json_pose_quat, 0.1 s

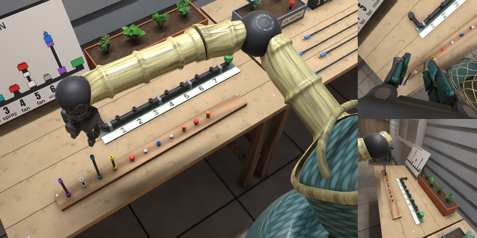R 639 331 230, 20 3 -98, -74 -65 -17, 43. Camera -13 351 1159, 51 -25 -82, -44 -90 0
{"arm": {"position": [0.639, 0.331, 0.230], "rotation": [0.054, -0.903, 0.417, -0.086], "gripper": 0.043}}

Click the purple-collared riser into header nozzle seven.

{"arm": {"position": [0.630, 0.360, 0.231], "rotation": [0.047, -0.935, 0.339, -0.094]}}
